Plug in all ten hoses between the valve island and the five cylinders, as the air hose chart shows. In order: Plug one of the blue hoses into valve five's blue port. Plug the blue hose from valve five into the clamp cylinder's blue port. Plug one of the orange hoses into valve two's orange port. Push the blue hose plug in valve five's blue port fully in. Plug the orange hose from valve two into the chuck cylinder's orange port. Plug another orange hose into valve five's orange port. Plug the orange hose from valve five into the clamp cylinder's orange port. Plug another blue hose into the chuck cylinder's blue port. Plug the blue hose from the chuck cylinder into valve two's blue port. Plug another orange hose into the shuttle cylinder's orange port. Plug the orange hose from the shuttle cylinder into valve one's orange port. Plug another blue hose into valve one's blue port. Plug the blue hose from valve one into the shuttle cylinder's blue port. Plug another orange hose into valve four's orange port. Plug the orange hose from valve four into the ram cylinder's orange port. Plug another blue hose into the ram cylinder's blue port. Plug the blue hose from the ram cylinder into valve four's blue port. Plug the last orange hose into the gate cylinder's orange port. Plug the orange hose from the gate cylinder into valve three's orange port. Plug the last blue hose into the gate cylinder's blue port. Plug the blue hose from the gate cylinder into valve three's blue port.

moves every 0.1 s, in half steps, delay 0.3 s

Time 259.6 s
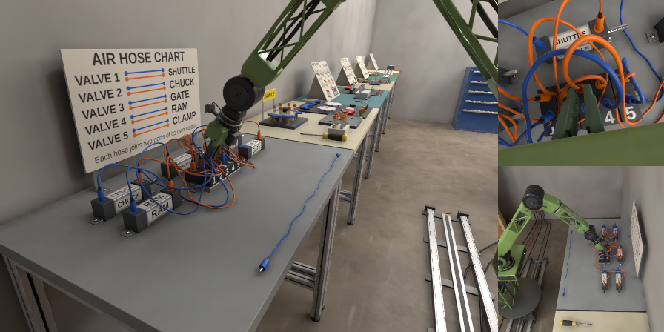C522 R467586459455586524547500588011e571452409

R500498500
hold
hold
R500498500500500500510
R500498500500500500508
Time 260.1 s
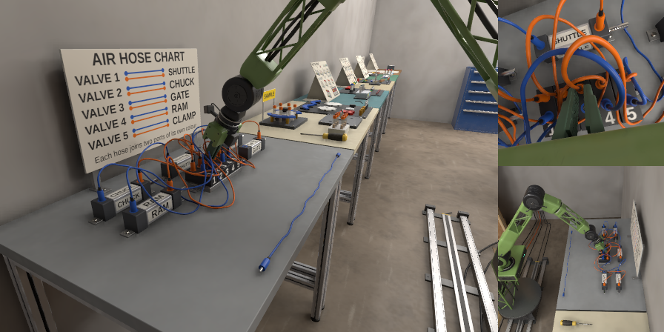C522 R467586459456587523547500588011e571452409

hold
hold
R502494498
R508486496
R516464492
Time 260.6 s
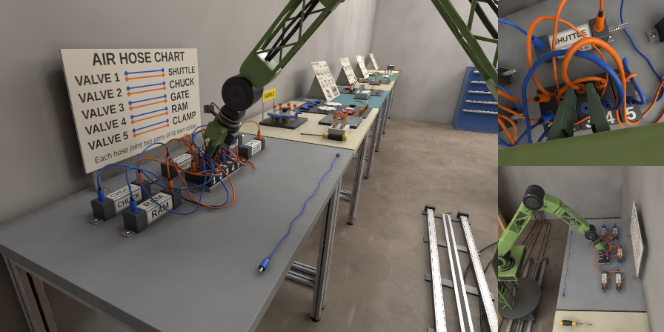C522 R467586459456587523547500588019e571452409

R528438488
R538422489498496496500
R544424491494488488500
R548432495492480482503
R560432497490474478500
